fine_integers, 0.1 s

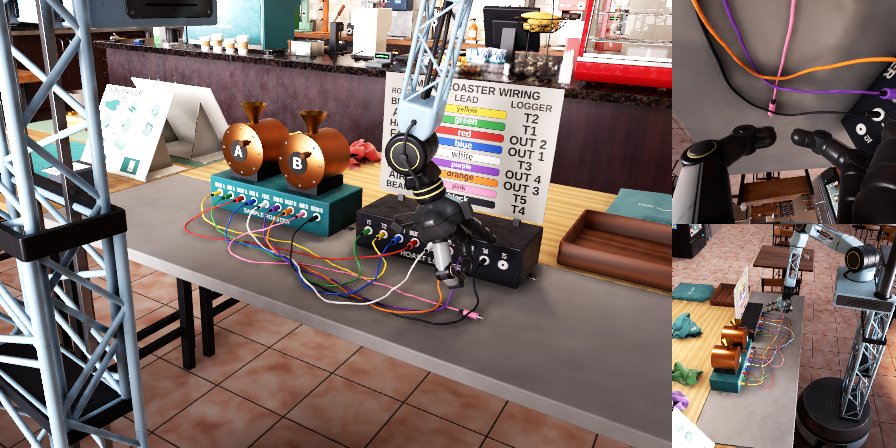R 553 -373 77, 22 -37 -90, 96 22 14, 17, tips 0 -22 158, 30 124 157, 0 19 160, -30 125 157. Base. Camera -430 -820 586, 73 58 -36, 62 -78 3
55271,-37316,7707,17220,20978,-2163,1722,0,-2159,15780,3034,12448,15687,0,1893,15993,-3034,12499,15670,0,0,0

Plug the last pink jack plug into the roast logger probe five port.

54262,-37136,7226,18502,20366,-2962,1712,0,-2159,15785,3034,12450,15684,0,1852,15981,-3034,12481,15698,4,-1,-1
